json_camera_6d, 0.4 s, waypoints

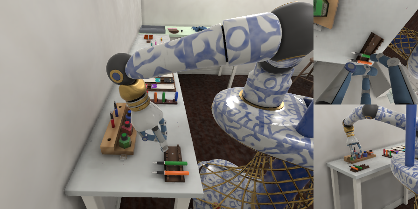R 9 119 513, 35 80 50, 94 -28 -21, 25, tips 0 20 121, 18 10 146, -18 11 147. Base. Camera 471, 2 -83 -56
{"arm": {"position": [0.009, 0.119, 0.513], "rotation": [0.028, -0.537, 0.843, 0.938, -0.278, -0.208], "gripper": 0.025, "thumb": [0.000, 0.020, 0.121], "index": [0.018, 0.010, 0.146], "middle": [-0.018, 0.011, 0.147]}, "base": [0.000, 0.000, 0.000]}

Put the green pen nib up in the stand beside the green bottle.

{"arm": {"position": [0.033, 0.148, 0.509], "rotation": [0.020, -0.518, 0.855, 0.833, -0.465, -0.301], "gripper": 0.025, "thumb": [0.000, 0.020, 0.122], "index": [0.018, 0.010, 0.147], "middle": [-0.018, 0.010, 0.147]}, "base": [0.000, 0.000, 0.000]}
